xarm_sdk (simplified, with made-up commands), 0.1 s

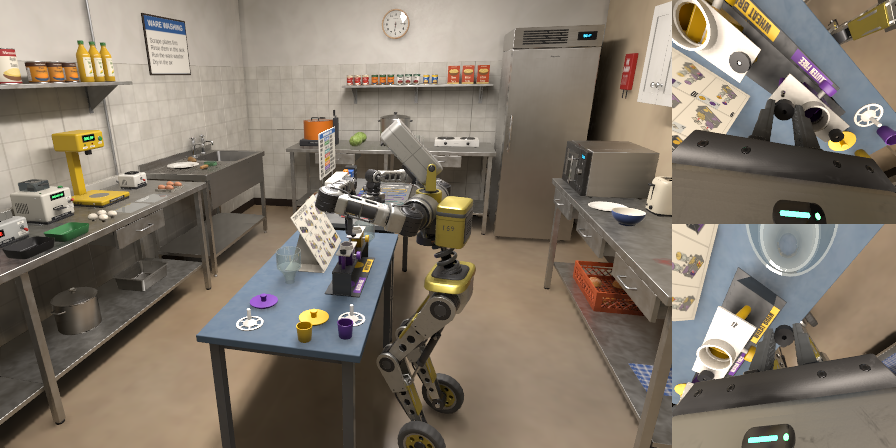R 365 -208 211, -1 0 -100, -47 -89 0, 25. L 369 56 231, 0 0 -100, -64 77 0, 25. Base. Camera -425 1694 875, 44 -84 -32, -89 -46 -2
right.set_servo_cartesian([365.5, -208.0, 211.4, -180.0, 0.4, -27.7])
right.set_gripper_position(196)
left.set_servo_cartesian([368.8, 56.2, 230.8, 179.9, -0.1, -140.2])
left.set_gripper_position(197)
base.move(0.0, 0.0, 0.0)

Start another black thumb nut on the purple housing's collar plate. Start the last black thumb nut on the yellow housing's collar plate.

right.set_servo_cartesian([378.2, -190.7, 222.3, -179.7, 0.4, -6.7])
right.set_gripper_position(119)
left.set_servo_cartesian([367.5, 51.7, 218.3, 180.1, -0.5, -136.9])
left.set_gripper_position(4)
